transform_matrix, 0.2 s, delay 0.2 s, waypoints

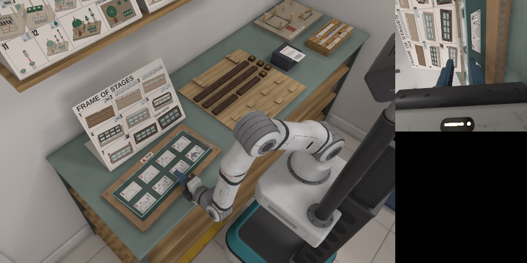R 398 375 56, 97 -6 -25, -25 -2 -97, 27. Base. Camera -80 797 1129, 42 -46 -78, -72 -69 2
matrix: -0.049 -0.254 0.966 0.398 -0.998 -0.019 -0.056 0.375 0.032 -0.967 -0.253 0.056; gripper: 0.027
base: 0.000 0.000 0.000

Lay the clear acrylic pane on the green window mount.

matrix: -0.044 -0.379 0.924 0.402 -0.998 -0.027 -0.058 0.373 0.047 -0.925 -0.377 0.055; gripper: 0.036
